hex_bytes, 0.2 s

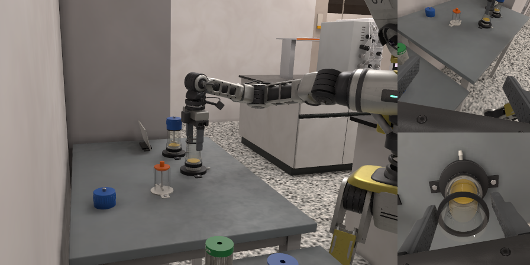R -6 352 1219, -1 100 1, 42 1 -91, 69. L 416 174 685, -71 38 59, 66 7 75, 110. Camera 452, 1 25 97, 100 -2 0

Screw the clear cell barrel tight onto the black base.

800800800800800800828800800800800800800000
